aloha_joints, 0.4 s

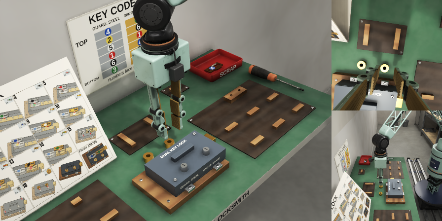R joints -4 47 88 -1 46 36, 891 62 69, -2 -1 -100, -52 -85 2, 42. Torso joints 89. Base. Camera 620 887 750, 26 -77 -59, -96 -26 -8
[-0.075, 0.820, 1.534, -0.013, 0.808, 0.634, 0.24, 0.089, 0.000, 0.000, 0.000]

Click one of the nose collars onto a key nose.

[-0.079, 0.835, 1.547, -0.005, 0.762, 0.630, 0.24, 0.089, 0.000, 0.000, 0.000]
